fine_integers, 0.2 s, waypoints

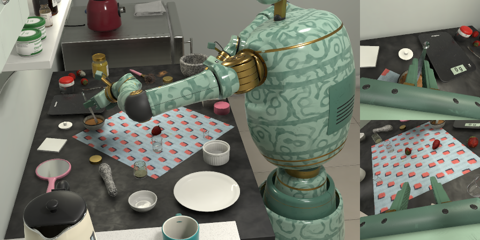R 432 32 106, 22 80 -56, 97 -26 0, 44. L 680 378 95, 84 21 -50, 24 -97 0, 11. Base. Camera -746 1470 1016, 58 -65 -49, -76 -65 -3
43210,3169,10575,-18755,-14366,-9957,4422,67981,37751,9535,-26015,-3102,-14987,1052,0,0,0

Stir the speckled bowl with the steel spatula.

43208,3168,10574,-18752,-14366,-9958,4422,69764,37243,9561,-26011,-3100,-14988,658,-1,3,3
